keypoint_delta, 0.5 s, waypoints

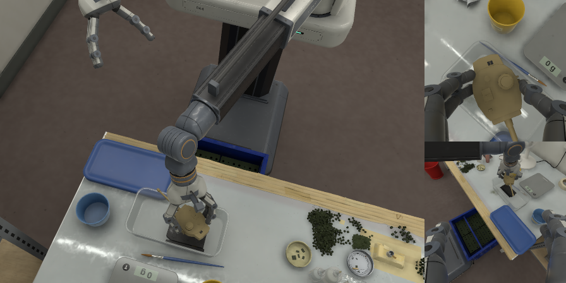R -168 682 615, 46 67 -59, -74 -8 -67, 126, tips 0 -75 146, 12 74 147, -12 74 147. L 9 917 268, 16 89 -42, -91 -3 -40, 59, tips 0 40 145, 12 -35 147, -12 -36 147. Camera 1039, 5 88 48, 100 -6 0

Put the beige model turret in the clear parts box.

R500500500500500500500500500 L504538493514500506486499495t500489499i500508499m500510499
